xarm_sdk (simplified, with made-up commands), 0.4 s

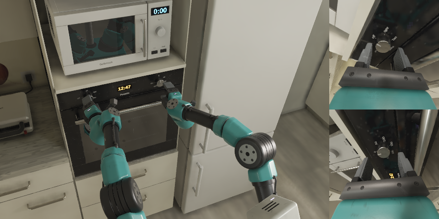R 882 -178 1235, 100 -7 1, 1 10 -100, 64. L 934 165 1236, 100 -6 0, -2 -45 -89, 56. Camera -184 407 2201, 66 -36 -66, -45 -89 4
right.set_servo_cartesian([881.5, -177.6, 1234.9, -89.6, 5.7, -93.8])
right.set_gripper_position(579)
left.set_servo_cartesian([934.4, 164.9, 1236.5, -89.8, -26.6, -93.5])
left.set_gripper_position(504)

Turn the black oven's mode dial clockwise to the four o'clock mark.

right.set_servo_cartesian([881.7, -177.5, 1234.9, -89.6, 5.7, -93.8])
left.set_servo_cartesian([964.1, 162.3, 1239.3, -89.9, -26.7, -93.5])
left.set_gripper_position(418)
